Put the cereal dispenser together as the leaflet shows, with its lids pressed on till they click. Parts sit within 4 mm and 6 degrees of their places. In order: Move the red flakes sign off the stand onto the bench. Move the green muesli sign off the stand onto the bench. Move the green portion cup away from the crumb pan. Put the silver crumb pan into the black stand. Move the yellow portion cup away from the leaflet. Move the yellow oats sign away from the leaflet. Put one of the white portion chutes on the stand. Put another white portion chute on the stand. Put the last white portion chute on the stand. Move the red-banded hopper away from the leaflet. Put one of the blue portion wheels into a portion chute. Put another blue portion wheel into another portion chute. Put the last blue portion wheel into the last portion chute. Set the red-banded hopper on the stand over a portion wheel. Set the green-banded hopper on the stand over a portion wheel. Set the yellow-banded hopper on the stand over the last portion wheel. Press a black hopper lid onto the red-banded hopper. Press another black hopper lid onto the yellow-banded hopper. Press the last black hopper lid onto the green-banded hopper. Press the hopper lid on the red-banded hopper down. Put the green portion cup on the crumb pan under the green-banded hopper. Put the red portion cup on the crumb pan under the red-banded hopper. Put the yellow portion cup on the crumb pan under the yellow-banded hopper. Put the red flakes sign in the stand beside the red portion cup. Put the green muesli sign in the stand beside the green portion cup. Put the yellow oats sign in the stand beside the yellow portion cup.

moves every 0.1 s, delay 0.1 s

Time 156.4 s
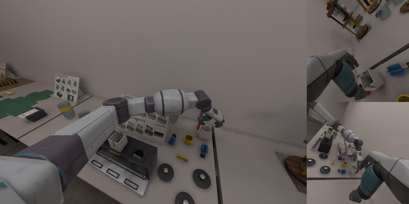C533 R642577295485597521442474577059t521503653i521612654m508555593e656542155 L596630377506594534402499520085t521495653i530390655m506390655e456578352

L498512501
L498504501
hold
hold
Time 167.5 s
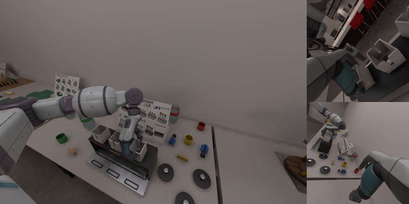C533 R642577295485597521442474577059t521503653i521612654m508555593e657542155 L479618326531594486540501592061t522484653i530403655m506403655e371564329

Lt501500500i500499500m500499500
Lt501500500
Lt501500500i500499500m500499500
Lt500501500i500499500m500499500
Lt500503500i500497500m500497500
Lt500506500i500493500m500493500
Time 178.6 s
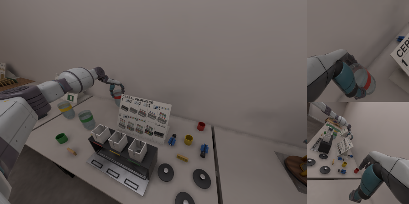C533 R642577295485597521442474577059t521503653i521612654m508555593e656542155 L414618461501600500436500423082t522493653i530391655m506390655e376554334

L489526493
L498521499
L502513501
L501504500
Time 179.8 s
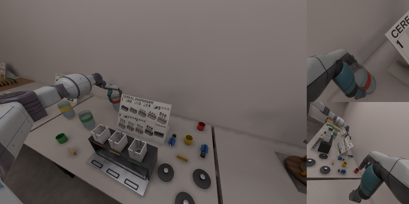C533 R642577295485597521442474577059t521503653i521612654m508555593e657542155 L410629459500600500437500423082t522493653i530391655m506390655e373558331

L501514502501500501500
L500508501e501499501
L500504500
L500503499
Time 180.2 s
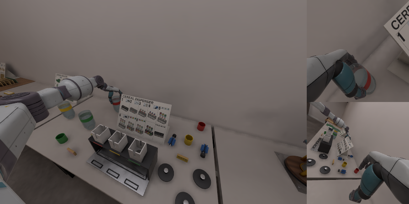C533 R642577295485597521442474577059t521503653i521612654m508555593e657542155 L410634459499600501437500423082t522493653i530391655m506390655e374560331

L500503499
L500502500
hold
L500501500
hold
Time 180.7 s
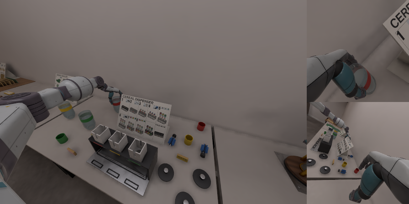C533 R642577295485597521442474577059t521503653i521612654m508555593e656542156 L410634459499600501437500423082t522493653i530391655m506390655e374560332

hold
Lt500490500i499506500m500504500
Lt500501500i500501500m500501500
Li500499500m500499500
hold
L499501500t500499500i500499500m500499500
Lt500501500i500499500m500498500
Lt500505500i500495500m500495500
Lt500510500i500490500m500491500
Lt500511500i500489500m500490500
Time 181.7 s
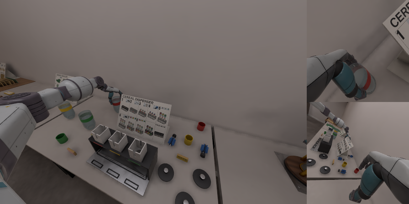C533 R642577295485597521442474577059t521503653i521612654m508555593e657542155 L410635459499600501437500423092t522497653i530386655m506385655e374560332

hold
hold
hold
hold
hold
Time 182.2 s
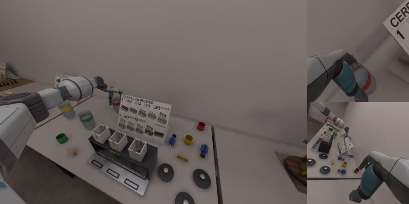C533 R642577295485597521442474577059t521503653i521612654m508555593e657542155 L410635459499600501437500423110t522507653i530377655m506377655e374560332

R492506505499499499500t500503500i500496500 L500489500
R484514511499498498500t500507500i500492500 L500477500
R476522518498498497500t500510500i500490500 L501463497
R471527522497497496500t500511500i500489500 L504457492500501500500
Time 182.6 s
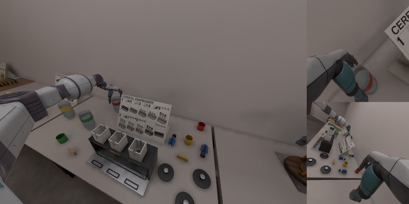C533 R638581298486597520440476576052t521508653i521607654m508555593e657542158 L410628459499600501437500422110t522507653i530377655m506377655e373558331

R467531525497496494500t500511500i500489500 L508453485500502500500
R466532526497495493500t500510500i500495500 L511455477499504500500e481481486
R465532526497494493500t500502500i501495500 L514457472499505500500e480481483
R465532526497494492500t500502500 L516459468499506500500
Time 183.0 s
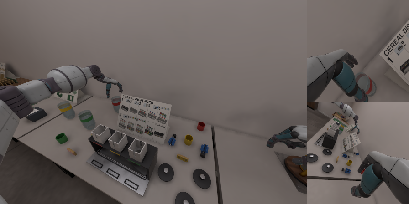C533 R625594309493599514434485573034t521520653i521596654m508555593e661540171 L414609452498600501434500425110t522507653i530377655m506377655e366551326

R465533526497494491500t500498500i500499500e506495547 L518462465499507500500
R465533526497494491500t500504500i500496500m500500499e504495550 L518467463499508499500
R465532526497494491500t500501500i500499500m500500501e501495555 L519471461499508499500
R465532527497493491500 L521474458499508499500
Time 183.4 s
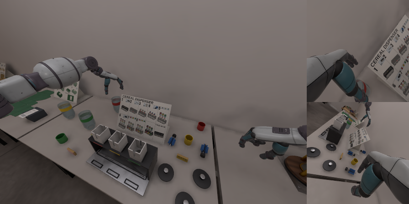C533 R610608320505600508426498568032t521521653i522593655m508555592e664539191 L421594437498600502427500432110t522507653i530377655m506377655e358546319

R465533526497493491500t500506499i500495499m500500499 L523479455499508500500
R465534526498494491500t500501500i499500500m500499500 L523483454499508500500
R465534525498495491500i500501500m500499500 L523487453499508499500
R466534525498495492500m500500501e488502556 L523490453498508499500
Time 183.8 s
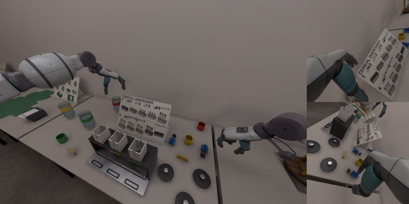C533 R596623331517598504421511560028t521524653i522591654m509554592e662539216 L431585418498600503420500440110t522507653i530377655m506377655e351543310

R468534524499495493500e485503554 L524492452498508499500
R470535522499496494500e484507549 L524493452499508499500
R476533518500497496500e486511538 L524494453499507500500
R483530512e489513527 L523494454499506500500
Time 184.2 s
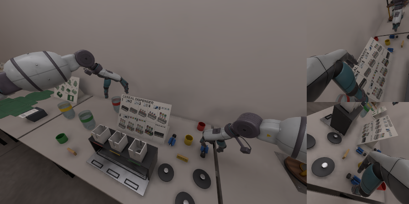C533 R583637340526597503419520555030t521523653i522593654m509554593e656541239 L441581398499600503414500450110t522507653i530377655m506377655e346542302

R492524506501499499500 L522494459499505499500
R498519502 L518495465499504499500
R501510500 L514497473499503499500
L509499481
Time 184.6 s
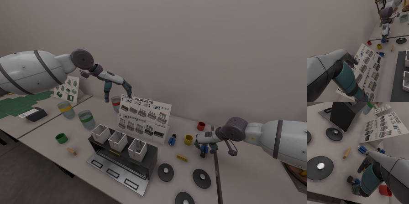C533 R580646343527596503418521554030t521523653i522593654m509554593e653545247 L449578382499600503411500455110t522507653i530377655m506377655e342541298

L505499491
L502500498499501500500
L501501500499501500500
hold
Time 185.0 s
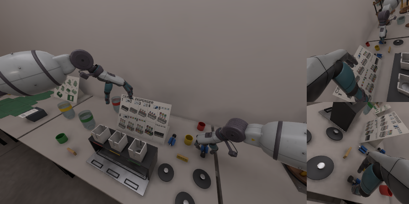C533 R580646343527596504418521554030t521523653i522593654m509554593e653546246 L451578378499600502410500457110t522507653i530377655m506377655e342541297

R500500500
hold
R500501500
R500509500
R500519500499500500500
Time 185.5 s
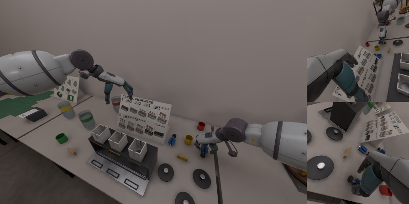C533 R580647343527596504418521554030t521523653i522593654m509554593e653546246 L451578378499600501410500457110t522507653i530377655m506377655e342541297

R500526499
R500528499e497513504
R501523500e497509504
R500517500e498507503
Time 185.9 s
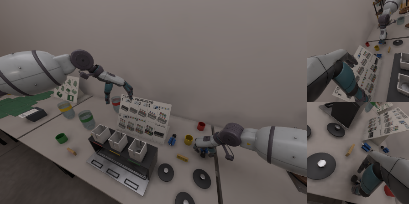C533 R580656342527596503418521554030t521523653i522593654m509554593e652551248 L451578378499600501410500457110t522507653i530377655m506377655e342541297

R499509500e499504501 L499500500
R500504499e500502500
Re500500500
hold
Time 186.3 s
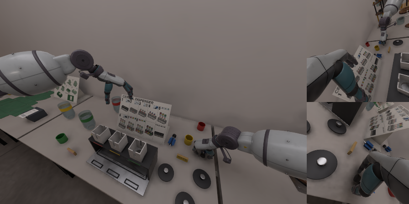C533 R580661343527596503418521554030t521523653i522593654m509554593e651553249 L451578378499600502410500457110t522507653i530377655m506377655e342541297

Rt500503500
Rt500506500i500496501
hold
Rt500505500i500496500
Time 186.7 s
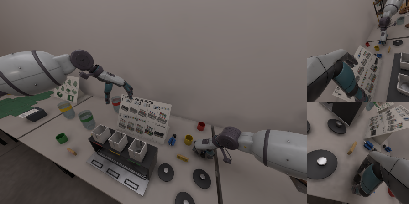C533 R580661343527596503418521554028t521525653i522593654m509554593e651553249 L451578378499600501410500457110t522507653i530377655m506377655e342541297

Rt500504500i501494500
Rt500504500i501493500
Rt500504500
Rt500504500i501494500
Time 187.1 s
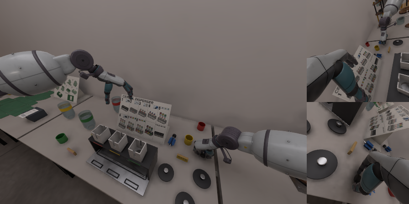C533 R580661343527596503418521554018t522531653i523585655m509554593e651553249 L451578378499600501410500457110t522507653i530377655m506377655e342541297

Rt500504500i501494500
Rt500504500i501494500
Rt500500499i500498500
Rt500509497i501491497m500500498
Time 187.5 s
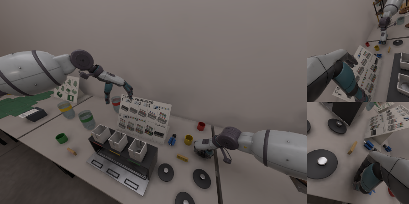C533 R580661343527596503418521554013t522534654i523581655m509554593e651553249 L451578378499600501410500457110t522507653i530377655m506377655e342541297

Rt501518495i502483494m500499496
Rt502524493i503478492
Rm500500496
Rm500500496
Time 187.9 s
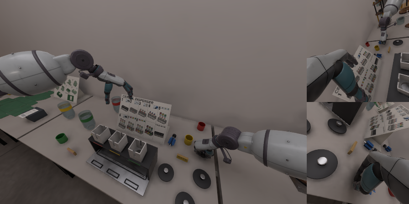C533 R580661343527596503418521554010t521535653i523578654m509554590e651553249 L451578378499600501410500457110t522507653i530377655m506377655e342541297

Rm500500496
Rm500500496
hold
R500498500m500500496
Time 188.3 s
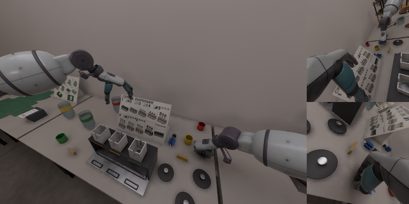C533 R580661343527596503418521554010t521536653i523578654m509554585e651553249 L451578378499600501410500457110t522507653i530377655m506377655e342541297

R500488500
R498477500t503523493m500500497
R492472498500495500500m500501497e501484500
R485473496500489500500
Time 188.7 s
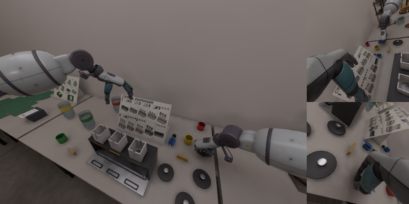C533 R580656342527596503418521554010t521536653i523578654m509554581e652551248 L451578378499600501410500457110t522507653i530377655m506377655e342541296

R483478495499484500500 L500500500
R484485495499482500500
R486489496500481500500
R486490495500480501500
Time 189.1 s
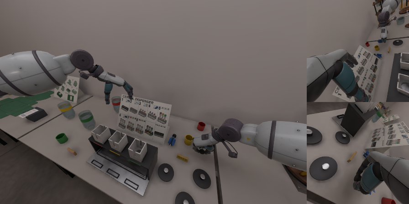C533 R574647341526596509409522536010t521536653i523578654m509555579e651547249 L451578378499600501410500457110t522507653i530377655m506377655e342541297

R486490495499480501500
R487491496499481500500
R488492496499481500500e495497510
R488492496500480500500
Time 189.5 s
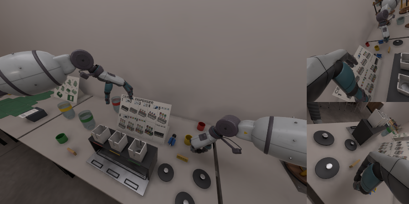C533 R568643339522596516403521508010t521536653i523578654m509555579e650547252 L451578378499600501410500457110t522507653i530377655m506377655e342541297

R489492497500480500500
R489493497499481500500
R489494497499481500500
R489494496500480500500
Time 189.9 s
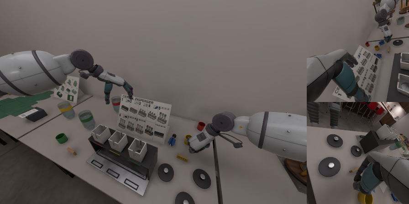C533 R562639337516596522405521476010t521536653i523578654m509555579e647547257 L451578378499600501410500457110t522507653i530377655m506377655e342541297

R490494496500480500500
R490494497499481500500
R490494497499481500500
R490494497500481500500e491496514
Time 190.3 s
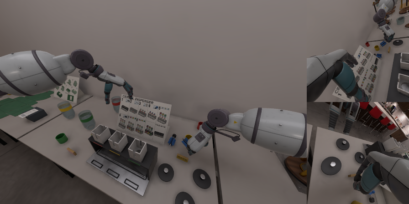C533 R558637336510596526414521453010t521536653i523578654m509555579e645547260 L451578378499600501410500457110t522507653i530377655m506377655e342541297

R491494497500481500500
R490494498500480500500
R491495498499480500500
R491495497499481499500t504523493m500501500
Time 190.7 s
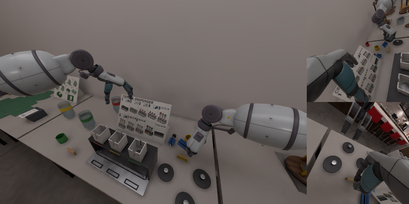C533 R553634335501596528434521428010t521536653i523578654m509555579e641546267 L451578378499600501410500457110t522507653i530377655m506377655e342541297

R491495497500481499500
R491495498500481500500
R491495498500481500500
R491494498500480500500
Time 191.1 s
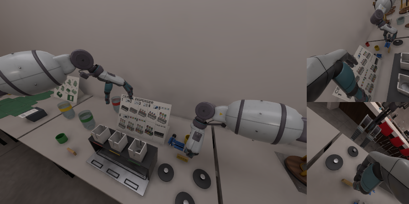C533 R549632334494596527454521414011t522536653i523578654m509556579e638546270 L451578378499600501410500457110t522507653i530377655m506377655e342541297

R491494498500480500500
R492495499500481500500e488494514
R491496498500481500500
R491495498500481499500
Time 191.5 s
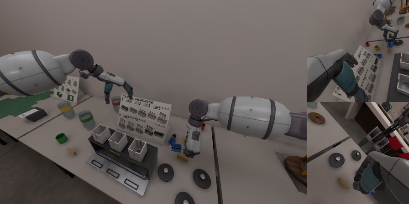C533 R545630333486596524481521404011t522536653i523578654m509556579e634545276 L451578378499600501410500457110t522507653i530377655m506377655e342541297

R491495498500480499500
R492495499500480500500
R492495498499481500500
R491495498500481500500
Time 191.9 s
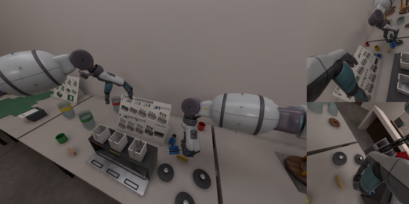C533 R542628332480596519509522403011t522536653i523578654m509556579e629543281 L451578378499600501410500457110t522507653i530377655m506377655e342541297

R491495498500480500500
R491495499500480500500
R491495499500481500500e487491511
R491495499500481500500
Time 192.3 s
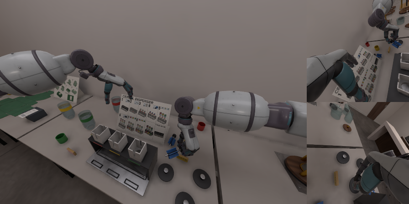C533 R537626331475596512540521411011t522536653i523578654m509556579e623541286 L451578378499600501410500457110t522507653i530377655m506377655e342541297

R492495499500481499500
R491496498500481500500
R491495498500480500500
R492495499500480500500
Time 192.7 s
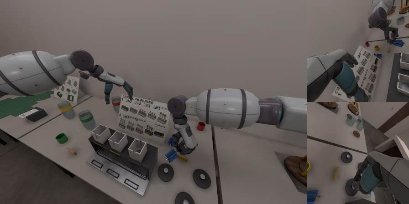C533 R534624330473596505561521423011t522536653i523578654m509556579e620539289 L451579378499600501410500457110t522507653i530377655m506377655e342541297

R491495499500481500500
R491495499500481500500
R491495498500480500500
R490496498501480500500e489488507
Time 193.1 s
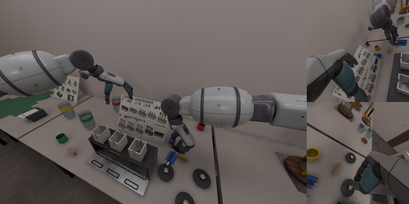C533 R530622329472596497580521444011t522536653i523578654m509556579e615537292 L451579378499600501410500457110t522507653i530377655m506377655e342541297

R491496499501481500500e485475508
R491495499500481500500e485472507
R490494498500481500500e487481506
R491494498500481500500
